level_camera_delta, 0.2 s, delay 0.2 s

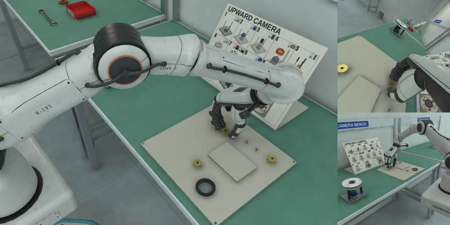R 189 699 678, 1 100 0, -60 0 80, 34, tips 22 39 177, 34 94 178, 9 94 178, -14 57 94, -30 56 85. Camera 720, 0 68 73, 100 0 0

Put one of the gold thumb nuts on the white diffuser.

R500500500500500500483t499509500i500491500m500491500r500500500l500500501
